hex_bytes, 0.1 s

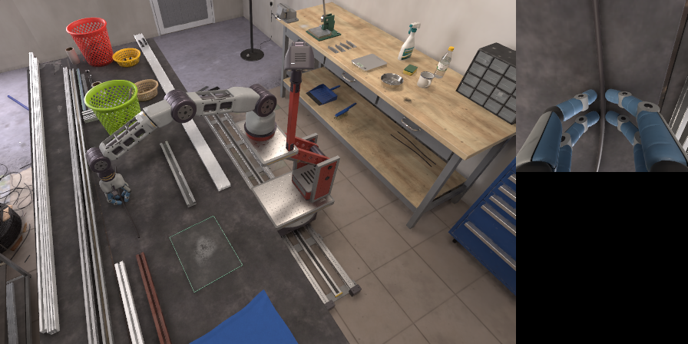R -631 1106 810, 0 100 0, -85 0 -53, 12, tips 18 -15 147, 18 13 146, -18 13 146, -18 -12 147. Base. Camera 2121, -1 76 65, 100 1 0

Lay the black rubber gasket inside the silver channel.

800800800800800800FCB80081A8018007F18008007F1800800813800800800800
